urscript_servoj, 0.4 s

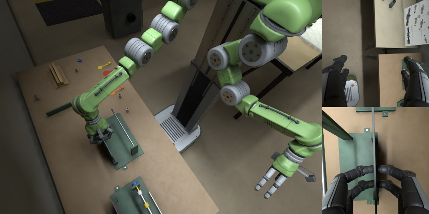R joints -11 38 29 16 42 -93 41, 650 -20 119, 3 26 -97, 100 -8 1, 0, tips 18 -7 131, 18 7 131, -18 7 131, -18 -7 131. L joints 85 -39 81 75 65 -119 138, 218 589 260, 43 27 -86, 90 -13 41, 126, tips 18 74 147, 18 -74 147, -18 -74 147, -18 74 147. Torso joints 840. Base. Camera 676 320 948, -39 -33 -86, -78 62 12
servoj([-0.1967, 0.6572, 0.5022, 0.2825, 0.7416, -1.6230, 0.7197]) # right
rq_move(255) # right
set_thumb([0.018, -0.007, 0.131]) # right
set_index([0.018, 0.007, 0.131]) # right
set_middle([-0.018, 0.007, 0.131]) # right
set_ring([-0.018, -0.007, 0.131]) # right
servoj([1.4911, -0.6759, 1.4068, 1.3018, 1.1268, -2.0697, 2.4045]) # left
rq_move(0) # left
set_thumb([0.018, 0.074, 0.147]) # left
set_index([0.018, -0.074, 0.147]) # left
set_middle([-0.018, -0.074, 0.147]) # left
set_ring([-0.018, 0.074, 0.147]) # left
set_torso([0.840])
set_base([0.000, 0.000, 0.0000])

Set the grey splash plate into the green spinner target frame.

servoj([-0.1978, 0.6891, 0.4399, 0.2783, 0.7230, -1.5769, 0.6929]) # right
set_thumb([0.018, 0.001, 0.126]) # right
set_index([0.018, -0.009, 0.119]) # right
set_middle([-0.018, -0.009, 0.119]) # right
set_ring([-0.018, 0.009, 0.119]) # right
servoj([1.4924, -0.6758, 1.4063, 1.3017, 1.1274, -2.0695, 2.4032]) # left
set_base([0.000, 0.000, 0.0002])
